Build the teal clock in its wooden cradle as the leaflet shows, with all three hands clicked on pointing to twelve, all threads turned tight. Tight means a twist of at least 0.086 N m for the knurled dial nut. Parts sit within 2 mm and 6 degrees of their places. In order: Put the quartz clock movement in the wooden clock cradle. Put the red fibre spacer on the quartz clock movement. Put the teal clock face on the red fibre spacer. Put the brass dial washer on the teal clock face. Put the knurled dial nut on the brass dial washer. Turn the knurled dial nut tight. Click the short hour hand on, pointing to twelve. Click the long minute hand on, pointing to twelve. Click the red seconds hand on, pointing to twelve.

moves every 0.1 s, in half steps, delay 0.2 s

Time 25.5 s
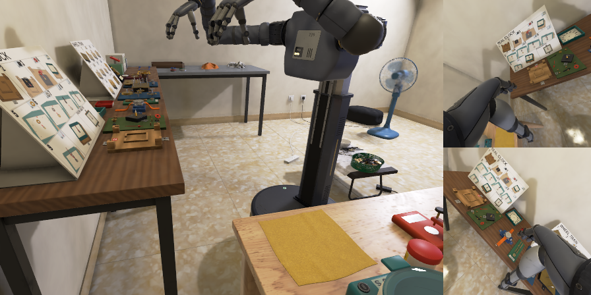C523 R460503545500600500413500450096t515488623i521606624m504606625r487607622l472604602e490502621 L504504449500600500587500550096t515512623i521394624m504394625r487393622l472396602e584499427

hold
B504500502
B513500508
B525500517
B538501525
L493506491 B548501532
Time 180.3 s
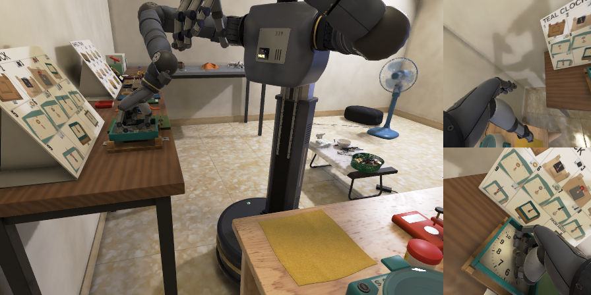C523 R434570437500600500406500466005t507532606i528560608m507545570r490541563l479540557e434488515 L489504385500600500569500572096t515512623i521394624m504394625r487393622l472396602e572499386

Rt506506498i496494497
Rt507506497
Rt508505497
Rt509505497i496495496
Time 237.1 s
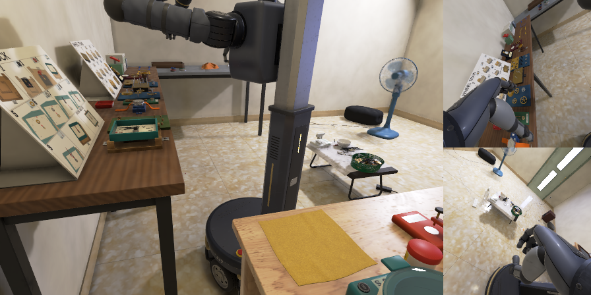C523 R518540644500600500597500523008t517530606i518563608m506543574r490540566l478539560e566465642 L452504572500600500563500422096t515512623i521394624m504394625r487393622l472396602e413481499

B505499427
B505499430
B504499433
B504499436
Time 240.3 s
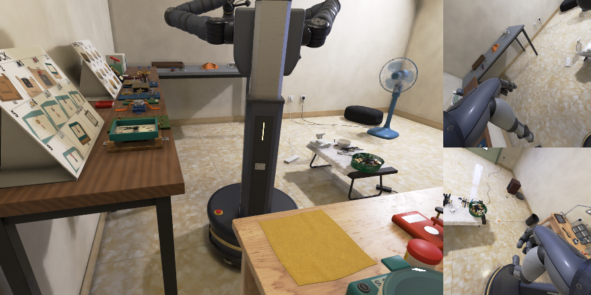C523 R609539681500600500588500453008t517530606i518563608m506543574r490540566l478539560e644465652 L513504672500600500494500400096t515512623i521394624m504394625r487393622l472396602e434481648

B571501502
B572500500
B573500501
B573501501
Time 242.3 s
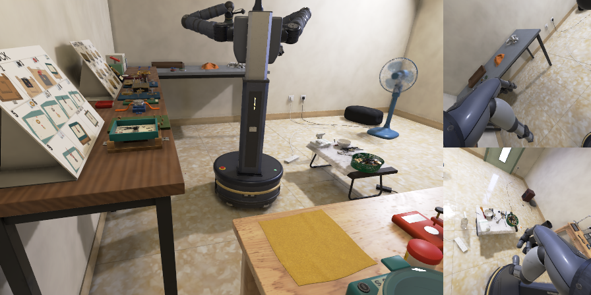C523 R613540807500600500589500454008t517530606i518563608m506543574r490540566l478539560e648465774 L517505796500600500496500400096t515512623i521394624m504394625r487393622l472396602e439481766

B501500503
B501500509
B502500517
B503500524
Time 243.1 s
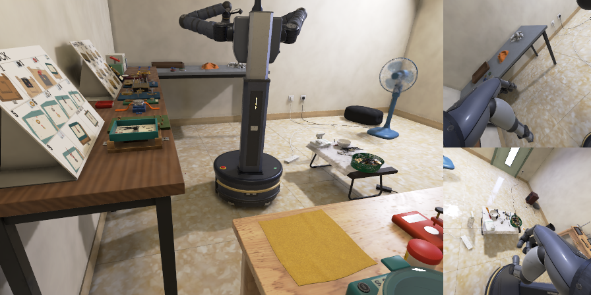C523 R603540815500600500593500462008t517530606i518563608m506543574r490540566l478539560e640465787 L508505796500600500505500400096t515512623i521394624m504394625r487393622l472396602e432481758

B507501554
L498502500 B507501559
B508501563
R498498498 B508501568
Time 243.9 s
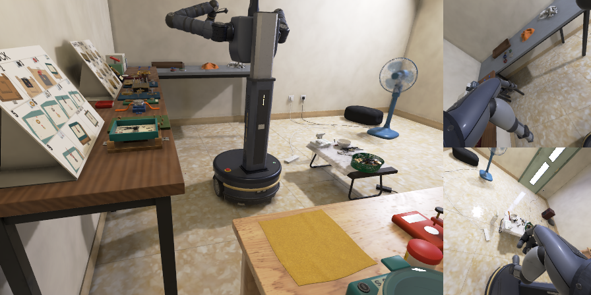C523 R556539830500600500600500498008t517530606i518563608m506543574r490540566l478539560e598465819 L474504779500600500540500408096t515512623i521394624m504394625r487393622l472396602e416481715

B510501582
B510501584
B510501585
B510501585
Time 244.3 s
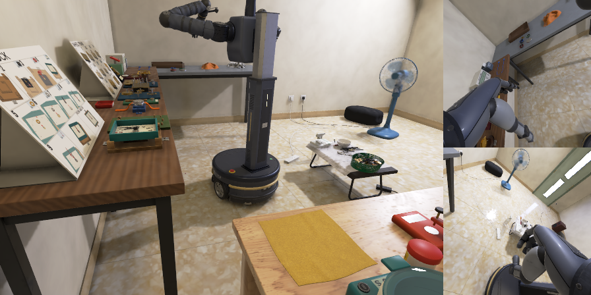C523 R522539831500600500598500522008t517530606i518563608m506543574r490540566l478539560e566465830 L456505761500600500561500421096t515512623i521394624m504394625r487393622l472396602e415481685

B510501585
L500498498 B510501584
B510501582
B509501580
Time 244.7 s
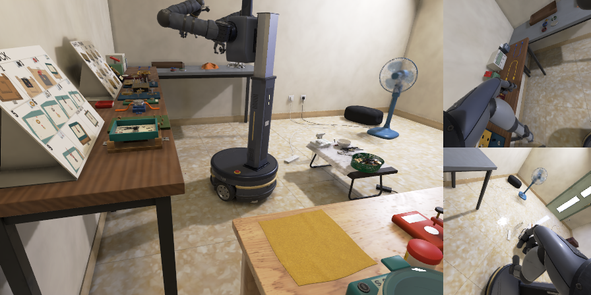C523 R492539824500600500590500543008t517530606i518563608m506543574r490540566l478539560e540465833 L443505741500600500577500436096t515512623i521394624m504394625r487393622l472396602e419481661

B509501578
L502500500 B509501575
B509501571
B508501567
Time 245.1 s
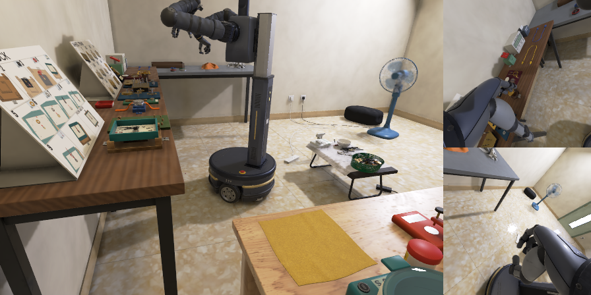C523 R462539810500600500577500564008t517530606i518563608m506543574r490540566l478539560e506465830 L435504717500600500590500457096t515512623i521394624m504394625r487393622l472396602e431481634

B507501563
B507501559
B506501553
B506501547
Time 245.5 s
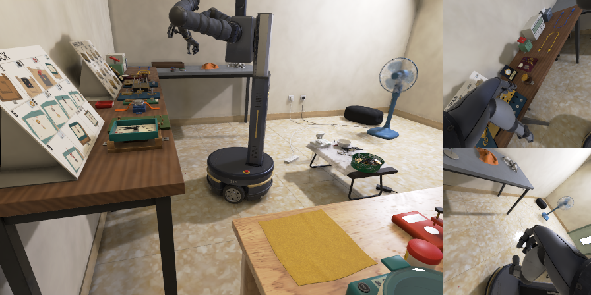C523 R438539790500600500561500580008t517530606i518563608m506543574r490540566l478539560e474465818 L433504693500600500598500479096t515512623i521394624m504394625r487393622l472396602e450481609

R502500502 L500500502 B505501542
B504501536
B503501529
L502498502 B503501522
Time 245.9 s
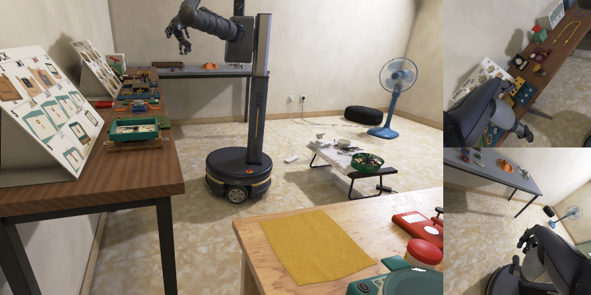C523 R426539775500600500549500587008t517530606i518563608m506543574r490540566l478539560e459465809 L434505679500600500600500492096t515512623i521394624m504394625r487393622l472396602e461481599

B502501516
R500500504 B501501509
L500500502
R502500502
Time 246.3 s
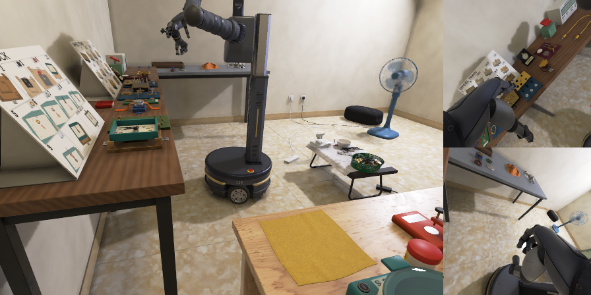C523 R422539769500600500544500590008t517530606i518563608m506543574r490540566l478539560e454465805 L435504673500600500600500498096t515512623i521394624m504394625r487393622l472396602e465481596

hold
hold
hold
B500500500
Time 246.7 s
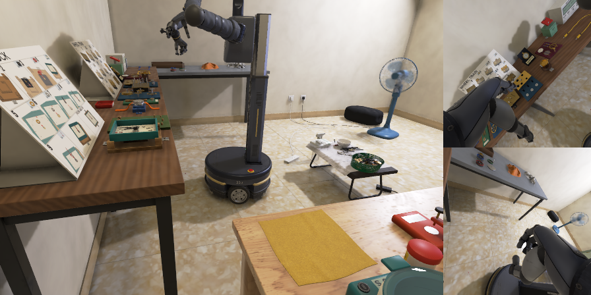C523 R421539769500600500543500590008t517530606i518563608m506543574r490540566l478539560e453465805 L435504673500600500600500499096t515512623i521394624m504394625r487393622l472396602e466481596

R500504500 L500504500
R500512500e500512500 L500512500e500512500
R500518500e500520500 L500518500e500520500
R500524500e502526500 L500524500e500526500
R500530500e502530500 L500528500e500530500
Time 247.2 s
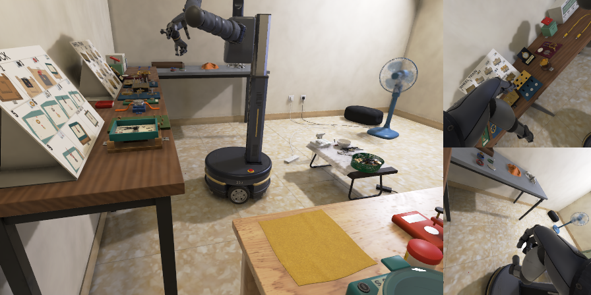C523 R422542769500600500543500590008t517530606i518563608m506543574r490540566l478539560e453467805 L435507673500600500600500499096t515512623i521394624m504394625r487393622l472396602e466484595

R500536500e500538500 L500536500e500538500
R500540500e500542500 L500542500e500542500
R500548500e500546500 L500548500e500546500
R500554500e498548500 L500552500e500548498
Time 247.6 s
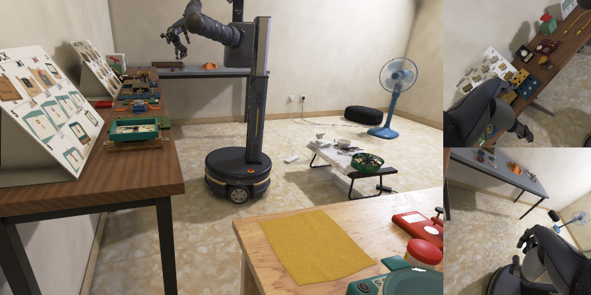C523 R421548769500600500543500590008t517530606i518563608m506543574r490540566l478539560e453472805 L435513673500600500600500499096t515512623i521394624m504394625r487393622l472396602e466489596

R500552500e498548500 L500552500e500548498
R502548500e498546500 L502548500e500546500
R502544500e500542500 L502544500e500544500
R500540500e500542500 L500540500e500542500
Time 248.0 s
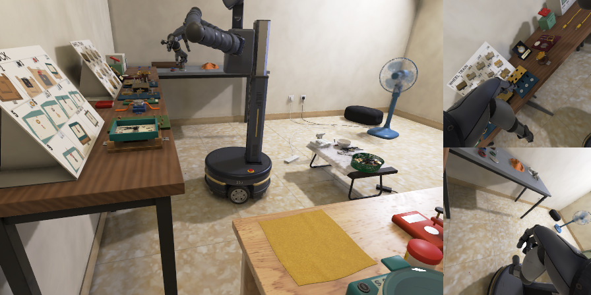C523 R421560769500600500543500590008t517530606i518563608m506543574r490540566l478539560e453483805 L435525673500600500600500499096t515512623i521394624m504394625r487393622l472396602e466499595

R500540500e500542500 L500540500e500542500
R500542500e500542500 L500542500e500542500
R500544500e500542500 L500544500e500542500
R500542500e500542500 L500542500e500540500
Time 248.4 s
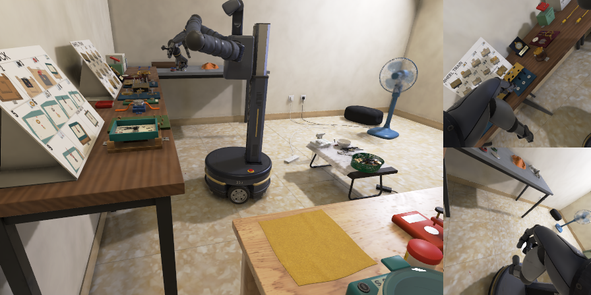C523 R421570769500600500543500590008t517530606i518563608m506543574r490540566l478539560e453494805 L435535673500600500600500499096t515512623i521394624m504394625r487393622l472396602e466511595

R500538500e500540500 L500538500e500540500
R500536500e502540500 L500536500e500540502
R500540500e500542500 L502542500e500542500
R500542500e500542500 L502542500e500542500
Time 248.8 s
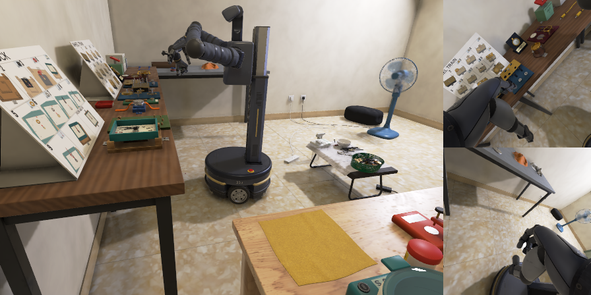C523 R421578769500600500543500590008t517530606i518563608m506543574r490540566l478539560e453501805 L435543673500600500600500499096t515512623i521394624m504394625r487393622l472396602e466518595

R500544500e500542500 L500544500e500542500
R502544500e500542500 L500542500e500542500
R502542500e500542500 L500540500e500542500
R500540500e500542500 L500540500e500540500
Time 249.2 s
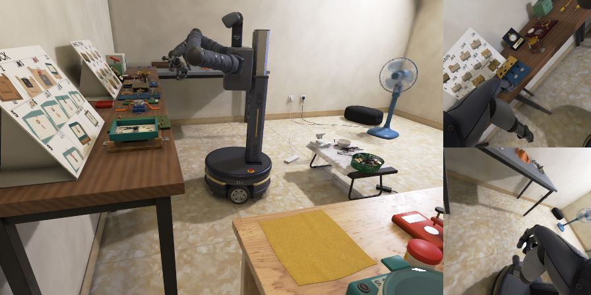C523 R421587769500600500543500590008t517530606i518563608m506543574r490540566l478539560e453510805 L435552673500600500600500499096t515512623i521394624m504394625r487393622l472396602e466527595

R500538500e500540500 L500540500e500540500
R500538500e500540500 L500538500e500540500
R500542500e500542500 L500542500e500542500
R500542500e500542500 L500542500e500542500
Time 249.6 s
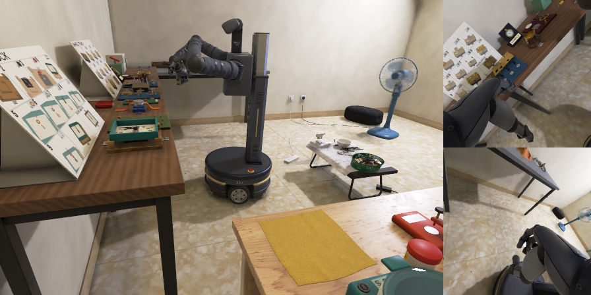C523 R422597769500600500543500590008t517530606i518563608m506543574r490540566l478539560e453521805 L435562673500600500600500499096t515512623i521394624m504394625r487393622l472396602e466538595

R500544500e500542500 L500544500e500542500
R500540500e500540500 L500540500e500542500
R500542500e500542500 L502542500e500542500
R500542500e500542500 L502542500e500542500
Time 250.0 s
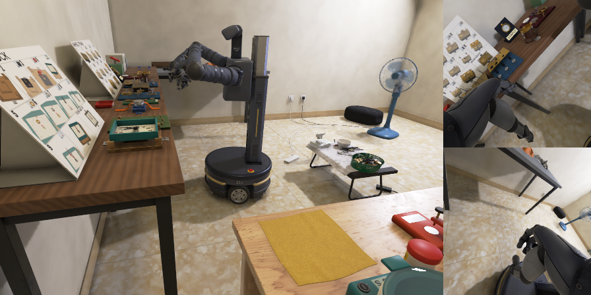C523 R421606769500600500543500590008t517530606i518563608m506543574r490540566l478539560e453530805 L435571673500600500600500499096t515512623i521394624m504394625r487393622l472396602e466547595

R500540500e500542500 L500540500e500540500
R500538500e500540500 L500538500e500540502
R500538500e502540500 L500540502e500540502
R502544500e500544500 L500544502e500544500
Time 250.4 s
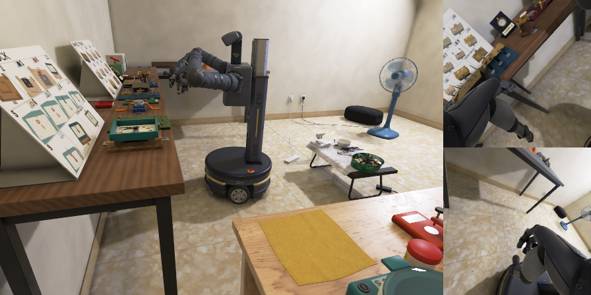C523 R421614769500600500543500590008t517530606i518563608m506543574r490540566l478539560e453537805 L435579673500600500600500499096t515512623i521394624m504394625r487393622l472396602e466554595

R502546500e500546500 L500544500e500546500
R500546500e500546500 L500546500e500546500
R500544500e500544500 L500544500e500546500
R500544500e500544500 L500544500e500544500
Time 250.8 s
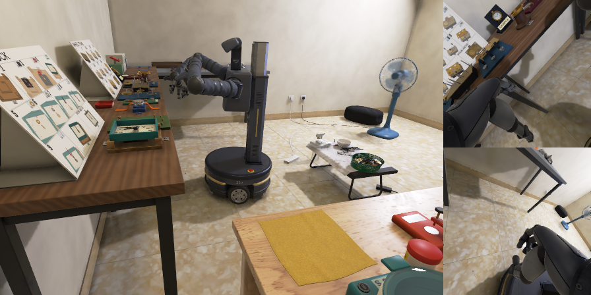C523 R422623769500600500543500590008t517530606i518563608m506543574r490540566l478539560e453547805 L435588673500600500600500499096t515512623i521394624m504394625r487393622l472396602e466563595

R500544500e500544500 L500544500e500544500
R500540500e500542500 L500540500e500542500
R500534500e502538500 L500534500e500538500
R500528500e504534502 L500528500e500534502
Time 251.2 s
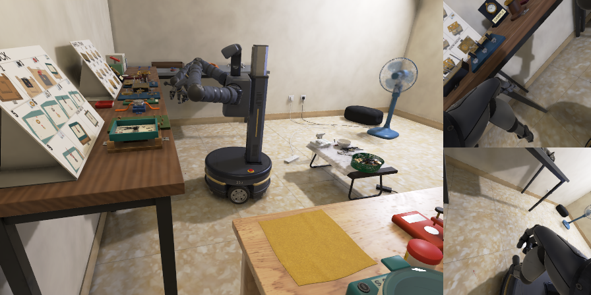C523 R421634769500600500543500590008t517530606i518563608m506543574r490540566l478539560e453558805 L435599673500600500600500499096t515512623i521394624m504394625r487393622l472396602e466575595

R500522502e502528502 L500522500e500528502
R500516502e500518500 L500516500e500518500
R500510500 L502510500
hold
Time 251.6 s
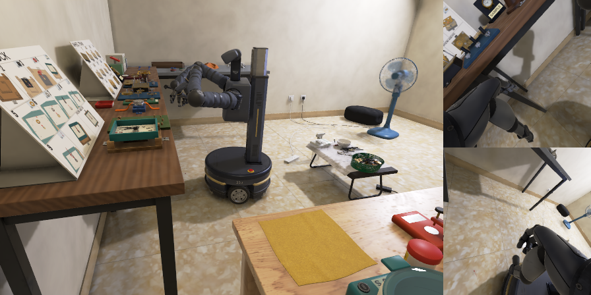C523 R421639769500600500543500590008t517530606i518563608m506543574r490540566l478539560e453564805 L435604673500600500600500499096t515512623i521394624m504394625r487393622l472396602e466581596

hold
hold
L500502500
R500508500e500508500 L500508500e500508500
R500518500e500518500 L500518500e500518500
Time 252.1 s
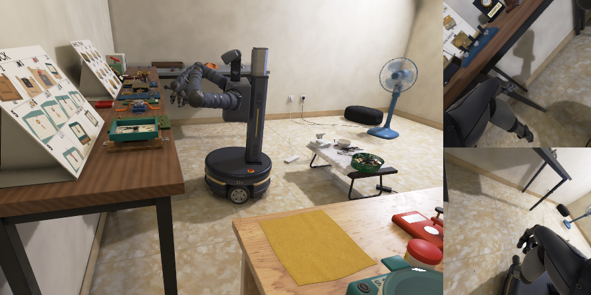C523 R421639769500600500543500590008t517530606i518563608m506543574r490540566l478539560e453565805 L435604673500600500600500499096t515512623i521394624m504394625r487393622l472396602e466581596

R500528500e500528500 L500528500e500528500
R500536500e500536500 L500536500e500536500
R500544500e500542500 L500544500e500542500
R500552500e498548500 L500552500e500548498
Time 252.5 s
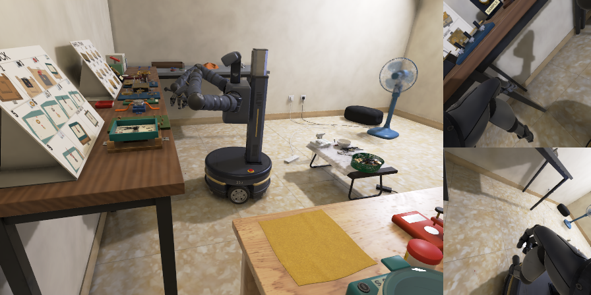C523 R421644769500600500543500590008t517530606i518563608m506543574r490540566l478539560e453568805 L435609673500600500600500499096t515512623i521394624m504394625r487393622l472396602e466584596

R500550500e498546500 L500550500e500548498
R502544500e500542500 L500544500e500544500
R502542500e500542500 L500542500e500542500
R500540500e500542500 L500540500e500540500
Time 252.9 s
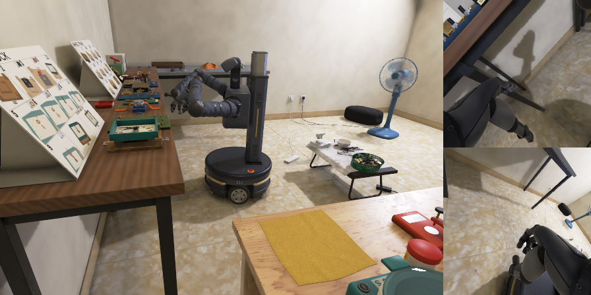C523 R421656769500600500543500590008t517530606i518563608m506543574r490540566l478539560e453580805 L435621673500600500600500499096t515512623i521394624m504394625r487393622l472396602e466597595

R500542500e500542500 L500540500e500540500
R500542500e500542500 L500542500e500542500
R500540500e500542500 L500542500e500542500
R500542500e500542500 L500542500e500542500
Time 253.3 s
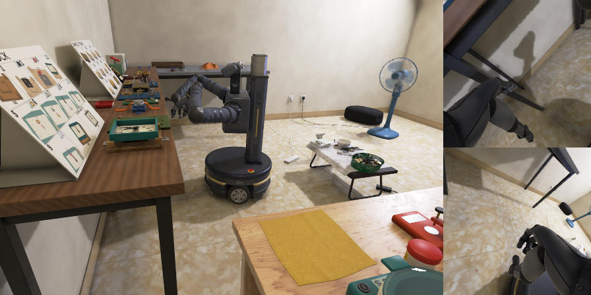C523 R422665769500600500543500590008t517530606i518563608m506543574r490540566l478539560e453589805 L435630673500600500600500499096t515512623i521394624m504394625r487393622l472396602e466606595

R500540500e500542500 L500540500e500542500
R500542500e500542500 L500540500e500542500
R500542500e500542500 L500542500e500542500
R500544500e500542500 L502544500e500542500
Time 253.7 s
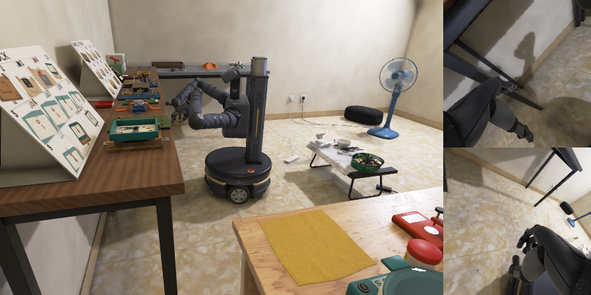C523 R421673769500600500543500590008t517530606i518563608m506543574r490540566l478539560e453596805 L435638673500600500600500499096t515512623i521394624m504394625r487393622l472396602e466612595

R500542500e500542500 L502542500e500542500
R500540500e500542500 L500540500e500542500
R500540500e500542500 L500542500e500542500
R500542500e500542500 L500542500e500542500
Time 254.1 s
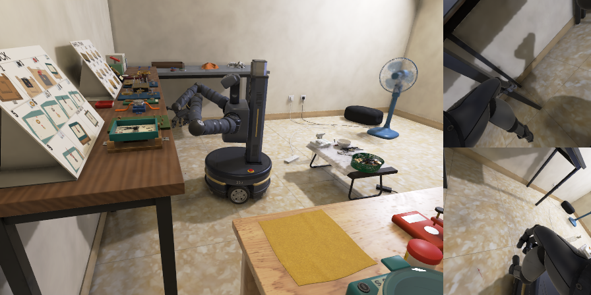C523 R421682769500600500543500590008t517530606i518563608m506543574r490540566l478539560e453605805 L435647673500600500600500499096t515512623i521394624m504394625r487393622l472396602e466622595

R500540500e500542500 L500540500e500542500
R500540500e500542500 L500540500e500542500
R500540500e500540500 L500540500e500540500
R500536500e502538500 L500536500e500538502
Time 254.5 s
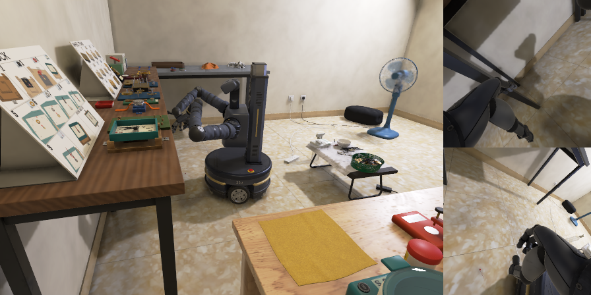C523 R421692769500600500543500590008t517530606i518563608m506543574r490540566l478539560e453616805 L435657673500600500600500499096t515512623i521394624m504394625r487393622l472396602e466633595

R500528500e504534500 L500526500e500534502
R500516500e502522500 L500516500e500522502
R500506500
hold
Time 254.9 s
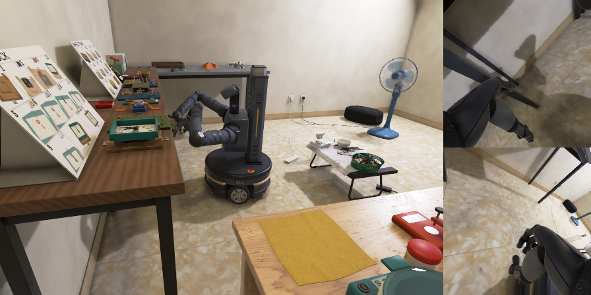C523 R421698769500600500543500590008t517530606i518563608m506543574r490540566l478539560e453623805 L435663673500600500600500499096t515512623i521394624m504394625r487393622l472396602e466640596

hold
hold
hold
R502518500500502500500
R502538498500506500500
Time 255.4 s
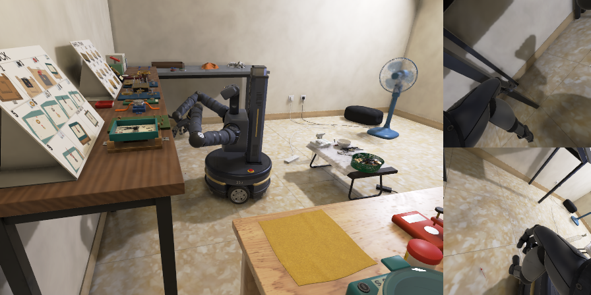C523 R421698769500600500543500590008t517530606i518563608m506543574r490540566l478539560e453623805 L435663673500600500600500499096t515512623i521394624m504394625r487393622l472396602e466640596

R502566496500512500500
R502586496500516500500
R502598496500516500500
R504602494500518500500
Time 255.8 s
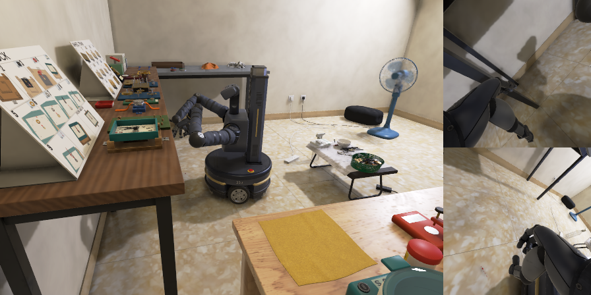C523 R422711768500600500550500586008t517530606i518563608m506543574r490540566l478539560e449631804 L435663673500600500600500499096t515512623i521394624m504394625r487393622l472396602e466640596

R504604494500518500500e477558482
R503606494500518500500e480560480
R503604494500518502500e482562478
R504604494500518502500e487578487
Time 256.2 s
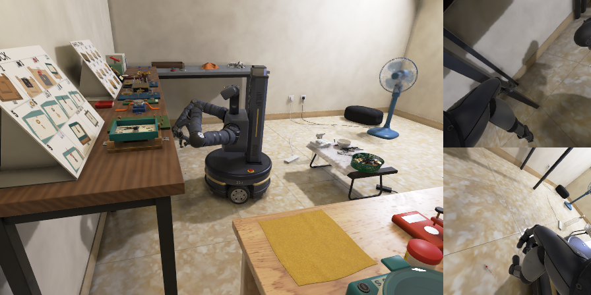C523 R423731767500600500560500580008t517530606i518563608m506543574r490540566l478539560e445640801 L435663673500600500600500499096t515512623i521394624m504394625r487393622l472396602e466640596

R504604494500518500500e495592492
R504606496498518500500
R503606494500518502500
R503602494500518502500
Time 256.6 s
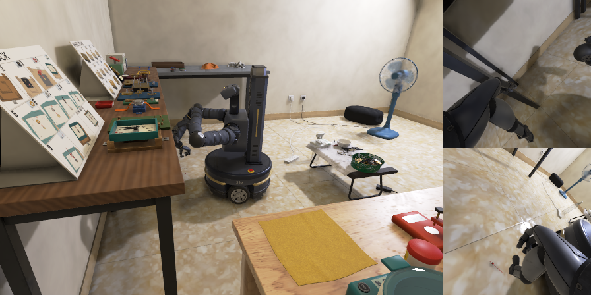C523 R423757766501600500572499569008t517530606i518563608m506543574r490540566l478539560e442662796 L435663673500600500600500499096t515512623i521394624m504394625r487393622l472396602e466640595

R504590496500516500500
R504576498500512500500
R502556496500508502500
R500538498498506502500
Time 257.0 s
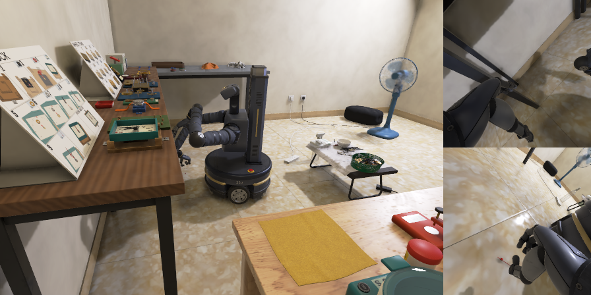C523 R424776765501600501580499561008t517530606i518563608m506543574r490540566l478539560e443677790 L435663673500600500600500499096t515512623i521394624m504394625r487393622l472396602e466640595

R500518498
R500504500500502500500
hold
R500500500
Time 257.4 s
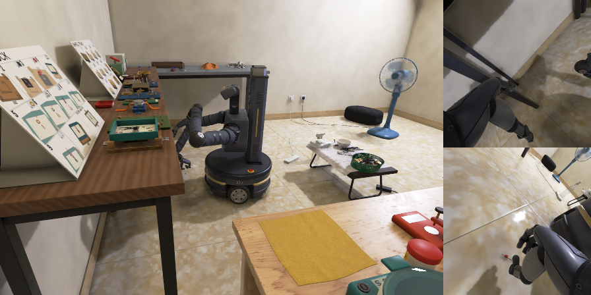C523 R424782764500600500581500558008t517530606i518563608m506543574r490540566l478539560e444681789 L435663673500600500600500499096t515512623i521394624m504394625r487393622l472396602e466640595

R500502500
R498514500
R496526502
R498536502500498500500
R498538500
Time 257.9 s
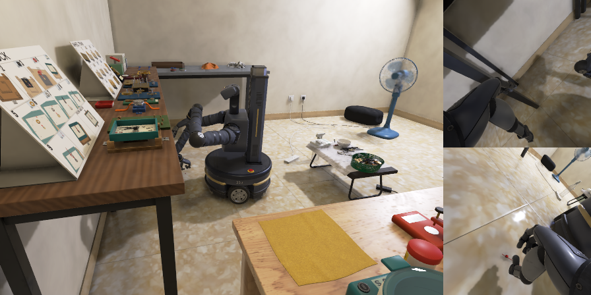C523 R424784764500600500582500558008t517530606i518563608m506543574r490540566l478539560e444683787 L435663673500600500600500499096t515512623i521394624m504394625r487393622l472396602e466640595

R500534500e511532489
R500524500e510528497
R500516500e508520499
R498510500e506514499
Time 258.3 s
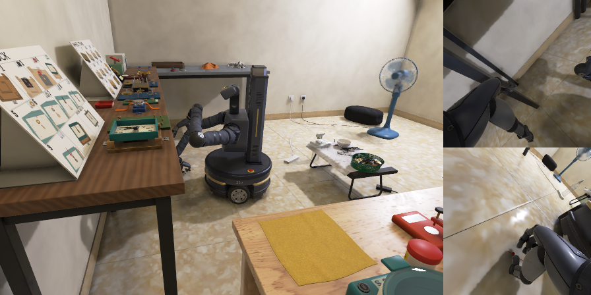C523 R424791765500600500581500559008t517530606i518563608m506543574r490540566l478539560e446690785 L435663673500600500600500499096t515512623i521394624m504394625r487393622l472396602e466640596

R500506500e504508498
Re504504502
hold
hold
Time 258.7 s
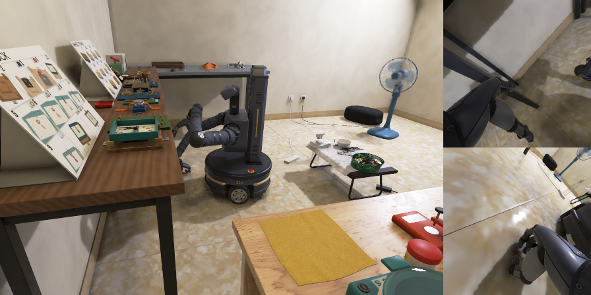C523 R424793765500600500581499559008t517530606i518563608m506543574r490540566l478539560e447692784 L435663673500600500600500499096t515512623i521394624m504394625r487393622l472396602e466640596

R498500500
R498502500
hold
hold
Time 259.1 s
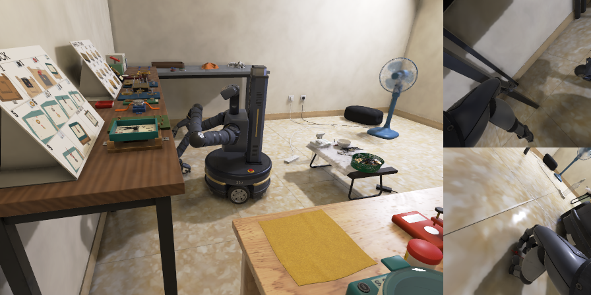C523 R424793765500600500581500559008t517530606i518563608m506543574r490540566l478539560e447692784 L435663673500600500600500499096t515512623i521394624m504394625r487393622l472396602e466640596

hold
R500502500
hold
hold
hold
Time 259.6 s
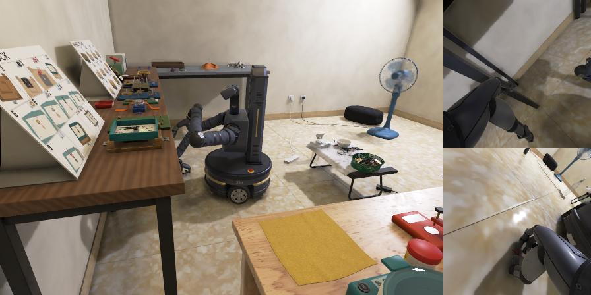C523 R423794765500600500581500559008t517530606i518563608m506543574r490540566l478539560e447692784 L435663673500600500600500499096t515512623i521394624m504394625r487393622l472396602e466640596

R500502500
R500504500
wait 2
R502496500
R504490502
R506490504
